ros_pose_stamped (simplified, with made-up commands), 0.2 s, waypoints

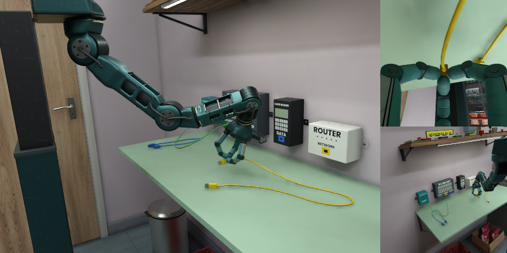R 465 -195 64, -43 19 -88, -76 -61 23, 5, tips 0 -14 137, 13 8 137, -2 1 131. Base. Camera -71 -1052 420, 42 88 -22, 90 -44 -6
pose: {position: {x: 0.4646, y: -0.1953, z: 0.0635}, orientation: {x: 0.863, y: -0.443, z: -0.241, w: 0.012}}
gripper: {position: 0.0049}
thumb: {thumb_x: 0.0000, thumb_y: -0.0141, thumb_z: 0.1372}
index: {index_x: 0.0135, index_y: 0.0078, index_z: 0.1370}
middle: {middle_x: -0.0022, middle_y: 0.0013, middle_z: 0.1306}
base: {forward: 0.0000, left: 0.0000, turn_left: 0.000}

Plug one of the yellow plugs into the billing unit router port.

pose: {position: {x: 0.4833, y: -0.1822, z: 0.0638}, orientation: {x: 0.900, y: -0.392, z: -0.188, w: 0.030}}
gripper: {position: 0.0000}
thumb: {thumb_x: 0.0000, thumb_y: -0.0050, thumb_z: 0.1302}
index: {index_x: 0.0015, index_y: 0.0008, index_z: 0.1270}
middle: {middle_x: -0.0014, middle_y: 0.0004, middle_z: 0.1307}
